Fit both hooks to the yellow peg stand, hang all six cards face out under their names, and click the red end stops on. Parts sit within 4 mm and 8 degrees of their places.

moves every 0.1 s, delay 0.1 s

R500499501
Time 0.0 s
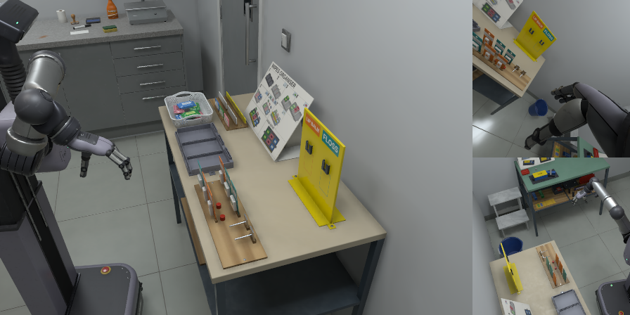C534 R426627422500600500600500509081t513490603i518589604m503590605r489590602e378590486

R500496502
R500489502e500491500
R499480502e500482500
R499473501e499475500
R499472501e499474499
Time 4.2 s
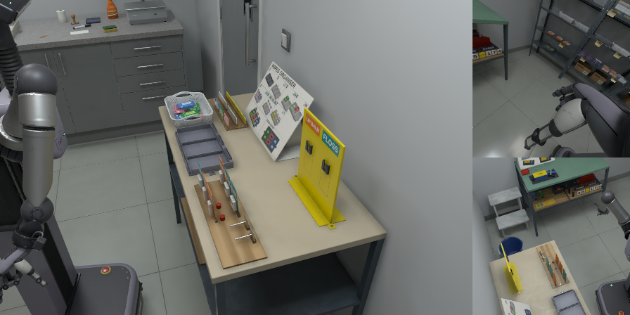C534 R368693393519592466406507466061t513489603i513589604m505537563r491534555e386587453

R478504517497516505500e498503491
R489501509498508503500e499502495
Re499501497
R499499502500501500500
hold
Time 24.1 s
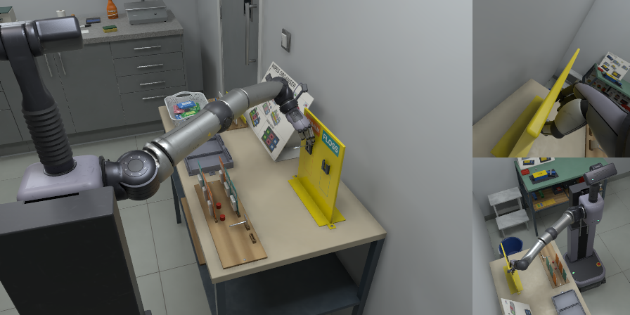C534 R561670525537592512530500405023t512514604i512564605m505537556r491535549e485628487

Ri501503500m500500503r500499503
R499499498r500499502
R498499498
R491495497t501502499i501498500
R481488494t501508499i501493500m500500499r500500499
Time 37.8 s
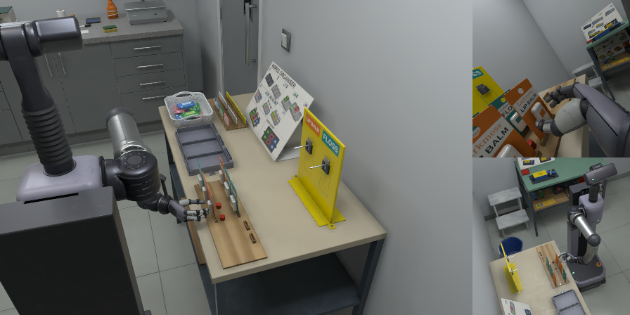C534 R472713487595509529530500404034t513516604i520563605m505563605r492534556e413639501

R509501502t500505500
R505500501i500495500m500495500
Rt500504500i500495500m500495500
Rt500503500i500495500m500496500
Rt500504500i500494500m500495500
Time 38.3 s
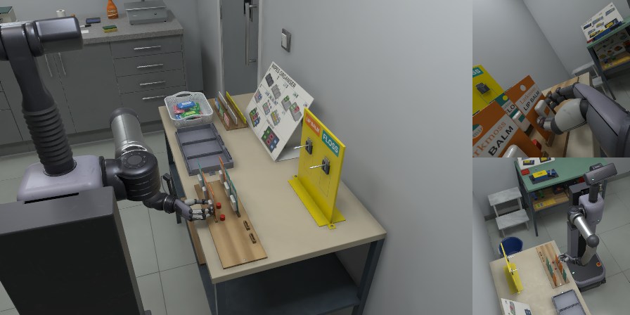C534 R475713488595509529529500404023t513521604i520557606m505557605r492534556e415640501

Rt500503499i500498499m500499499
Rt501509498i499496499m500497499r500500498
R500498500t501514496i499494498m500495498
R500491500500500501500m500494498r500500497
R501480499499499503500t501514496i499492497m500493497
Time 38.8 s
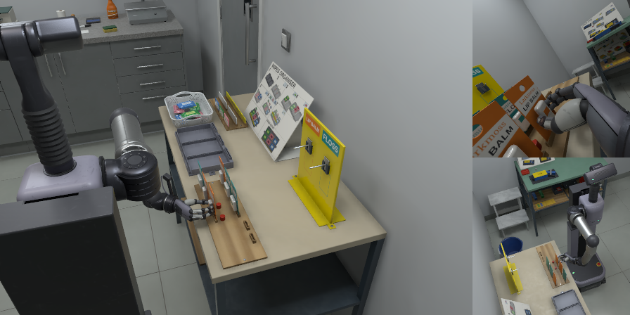C534 R475713488595509529529500404020t513523604i520555606m505556605r492534555e415640501

R501463499499499505500r500500498
R501448499498500508500i499492498r500500498
R502437500497500510500r500500498
R505434501496500512500
R515439506496500511500r500500498
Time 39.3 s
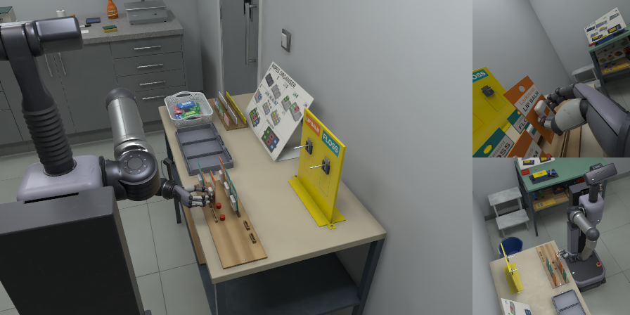C534 R476697489594518529530500404019t513523604i520554605m505555605r492534551e417619499

R528449513497500510500
R542468521498501507500
R551486526498500505500t502514496r500501498
R556498530499500503500
R558503531499500502500
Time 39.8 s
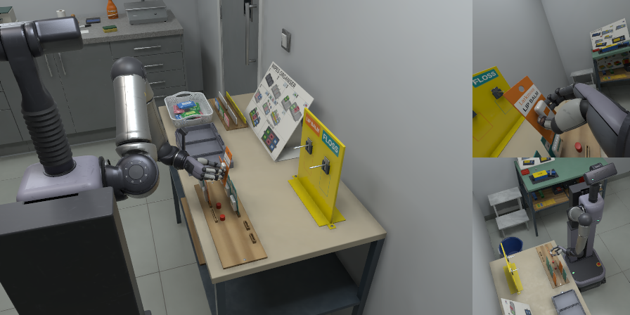C534 R489679495590533528529500404019t513523604i520554605m505555605r492534548e430596490

R558505531499500502500
R558506530r500501499
R558508529
R558511528
R557517525501499497500e529537515
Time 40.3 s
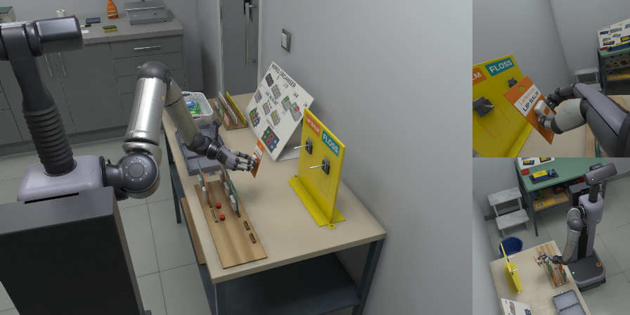C534 R514681509589537527529500404019t513523604i520554605m505555605r492536547e445602495

R555523521502499496500e527543515
R546523516502499495500
R535519510502499495500
R520512505
hold
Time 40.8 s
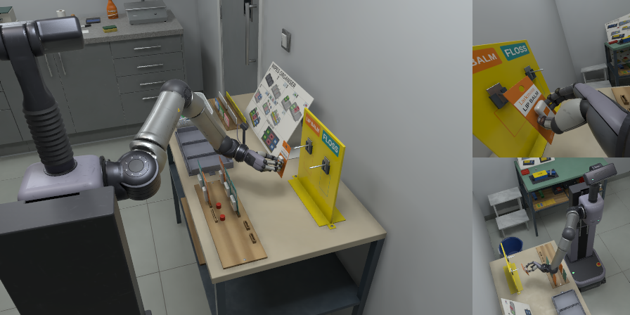C534 R536690518591532527529500404019t513523604i520554605m505555605r492536546e456618500

R502501500
hold
hold
R503500501501500498500
R507501502503500496500
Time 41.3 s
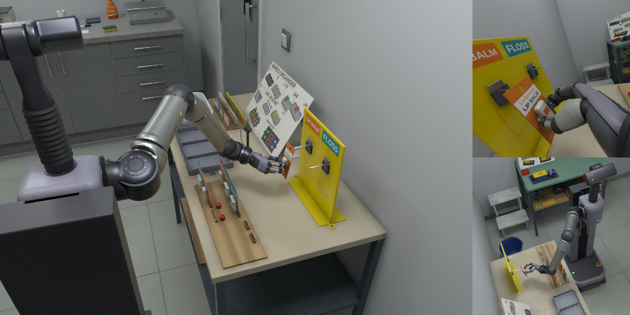C534 R538691518591531528530500405019t513523604i520554605m505555605r492536546e457621501

R509501503504501494500
R511501503504501493500
R513501503504500493500
R516501504504500492500
R521501505504500491500
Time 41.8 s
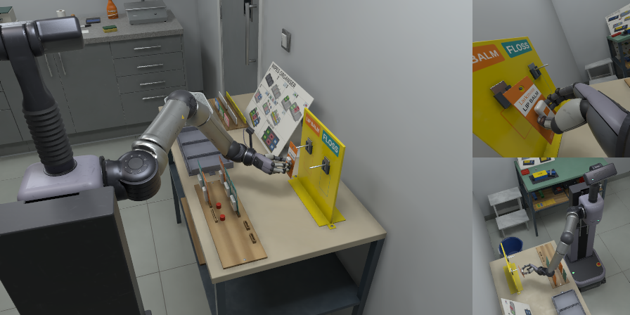C534 R543692520593522529529502404019t513523604i520554605m505555605r492536546e459627501

R524502507504500490500
R525502507503500490500
R522501506503500491500
R515501504
R508501502501499497500t502511497i499494498m500495499
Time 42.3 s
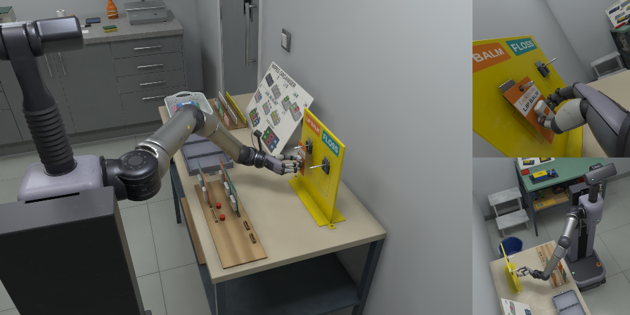C534 R552693522595509529529503404019t513523604i520554605m505555605r492536546e464638501

R503501500t501504499i500498499m500498499
R500501500t500499500i500501500m500501500
Rt500498500i500502500m500502500
R499500499t500497500i500503500m500503500
Rt500496500i500504500m500504500
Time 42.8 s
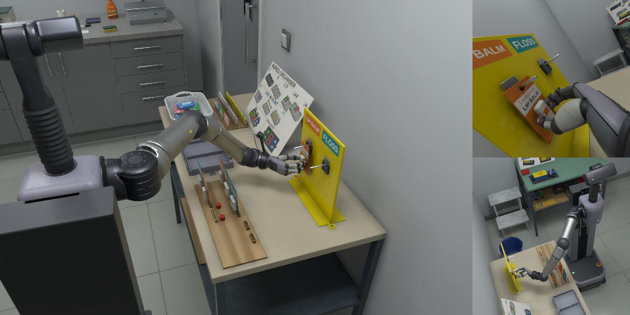C534 R555693524595505530530503405023t513521604i520556605m506557605r492536546e465642500

Rt500493500i500508500m500507500r500499504
Rr500498506
Rr500498507
hold
Rm500501500r500500503
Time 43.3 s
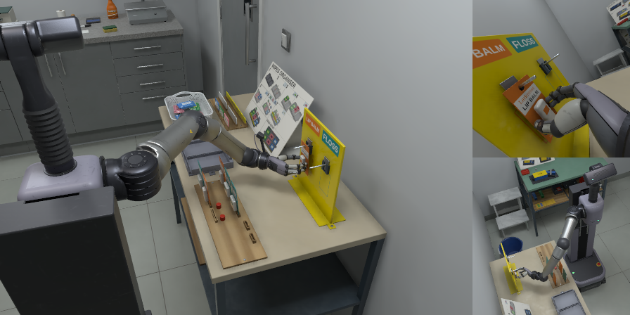C534 R555694523595505530530503405037t513514604i520564605m506564605r492534552e465642500

hold
R498498499
R494496498499500504500
R490493496497500508500
R484489495494500514500
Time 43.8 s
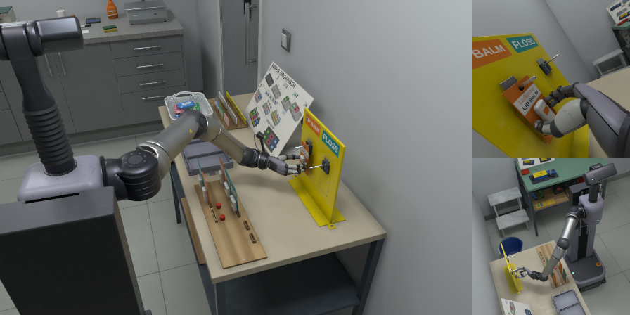C534 R555693523595505530530503405039t513514604i520565605m506565605r492534555e465641501

R479486493493500518500i500499500
R473485491492500520500t500505500i499497500m500498500
R467485490493500519500t500502500i500498500e490451492
R457489489494500514500t500505500i500497500m500497500
R446494488t499500500i500499500m500499500
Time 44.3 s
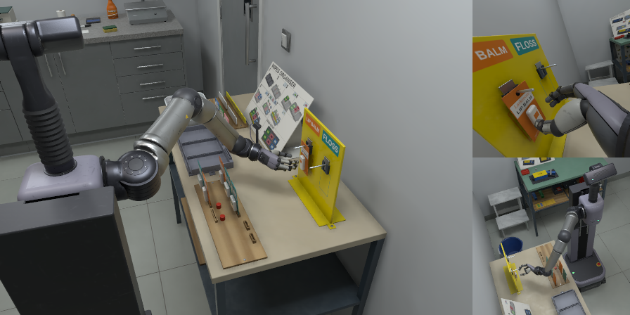C534 R547690521591529529530501405035t513516604i520563605m506564605r492534555e462621499

R439498487i500501500
R436500487i500501500
R436500487501501498500t500499500
R436501487
R436501487501500497500e463494501
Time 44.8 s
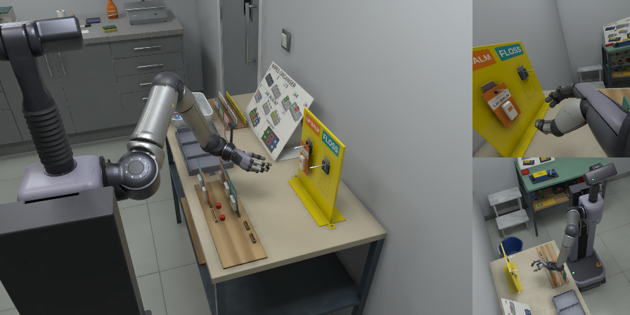C534 R520688515588538528530500405034t512516604i520563605m506562605r492534555e449610498

R436501487501500497500e463494499
R436502487e464497498
R436502487501501498500
R436502487501501497500
R436501487
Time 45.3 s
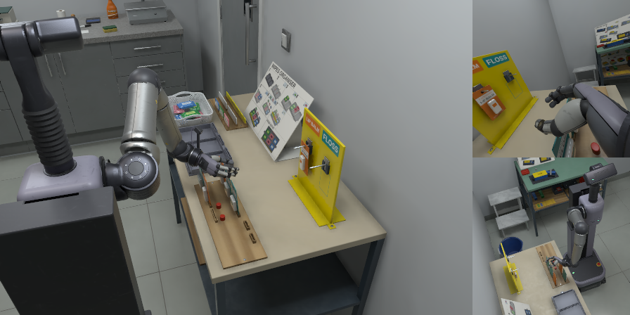C534 R496689510589535528530500405034t512516604i520563605m506562605r492534555e434607497

R436503486500500497500
R437506487501500496500
R444519489502500492500
R455534491504501489500
R475550496505501485500
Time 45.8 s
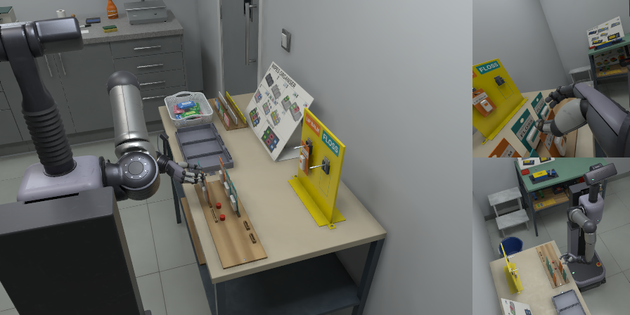C534 R469690505591531529530500405034t512516604i520563605m506562605r492534555e420610496

R493556499505500484500
R508549502504500487500
R515535503
R513518502
hold
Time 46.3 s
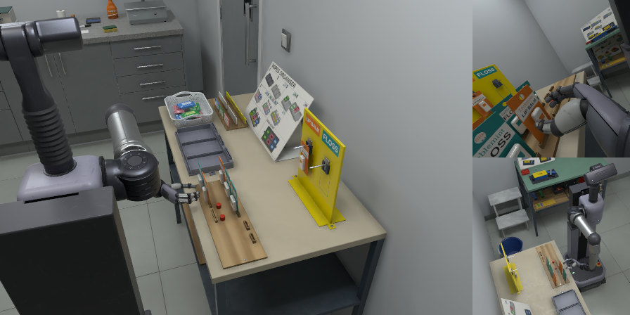C534 R463711505595509529529500404034t512516604i520563605m506562605r492534555e413637501

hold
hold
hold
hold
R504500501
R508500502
